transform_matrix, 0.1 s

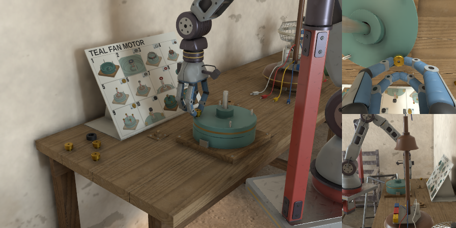R 687 271 106, 1 0 -100, -61 79 0, 16, tips 18 -16 146, 18 16 146, -18 6 142, -18 -4 142. Base. Camera -348 608 530, 90 -23 -38, -26 -97 0
matrix: -0.793 -0.609 0.006 0.687 -0.609 0.793 0.003 0.271 -0.007 -0.001 -1.000 0.106; gripper: 0.016; thumb: 0.018 -0.016 0.146; index: 0.018 0.016 0.146; middle: -0.018 0.006 0.142; ring: -0.018 -0.004 0.142
base: 0.000 0.000 0.000

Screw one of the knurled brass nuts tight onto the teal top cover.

matrix: -0.990 -0.143 0.005 0.690 -0.143 0.990 0.003 0.263 -0.006 0.002 -1.000 0.107; gripper: 0.001; thumb: 0.018 0.017 0.127; index: 0.018 -0.029 0.116; middle: -0.018 -0.028 0.118; ring: -0.018 0.028 0.118
